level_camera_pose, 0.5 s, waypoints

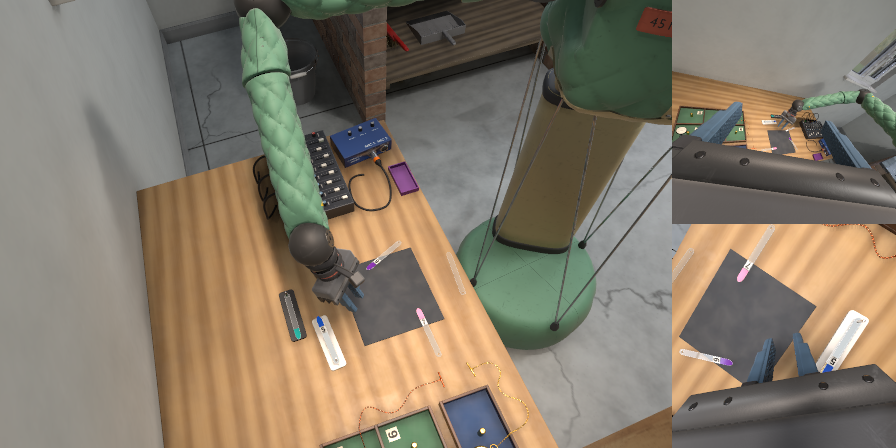R -34 1002 452, 36 92 -18, -43 0 -90, 26. L 380 464 179, -93 32 19, 9 -29 95, 110. Camera 1896, -6 83 55, 100 8 0
R491751363536592482457500410026 L595616295407532519509471595110

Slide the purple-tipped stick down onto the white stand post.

R502751383548587511523500403026 L595616295407532518509471595110
